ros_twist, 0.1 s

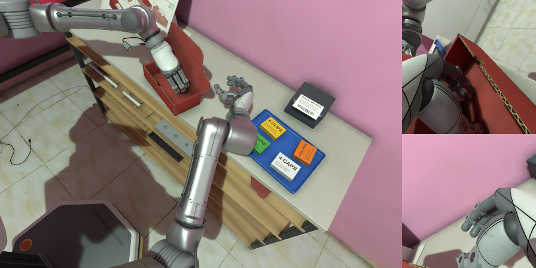R 740 -119 869, 26 91 -31, 96 -28 0, 34, tips 14 26 134, 26 76 135, 7 76 135, -11 44 71. L 691 55 780, 30 -16 -94, 31 95 -6, 50, tips 13 -18 134, 25 -85 136, 7 -86 135, -11 -85 132. Base. Camera 280 -366 1372, 45 30 -84, 66 -75 9

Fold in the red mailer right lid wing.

right_twist: {linear: {x: -0.030, y: 0.018, z: -0.006}, angular: {x: 0.01, y: 0.00, z: 0.06}}
right_gripper: {position: 0.033}
right_thumb: {thumb_x: 0.000, thumb_y: 0.000, thumb_z: 0.000}
right_index: {index_x: 0.000, index_y: 0.000, index_z: 0.000}
right_middle: {middle_x: 0.000, middle_y: 0.000, middle_z: 0.000}
right_ring: {ring_x: 0.000, ring_y: 0.000, ring_z: 0.000}
left_twist: {linear: {x: 0.000, y: 0.000, z: 0.000}, angular: {x: 0.00, y: 0.00, z: 0.00}}
left_gripper: {position: 0.063}
left_thumb: {thumb_x: 0.000, thumb_y: 0.015, thumb_z: 0.006}
left_index: {index_x: 0.004, index_y: -0.012, index_z: -0.003}
left_middle: {middle_x: 0.000, middle_y: 0.000, middle_z: 0.000}
left_ring: {ring_x: 0.000, ring_y: 0.000, ring_z: 0.000}
cmd_vel: {linear: {x: 0.000, y: 0.000}, angular: {z: 0.00}}
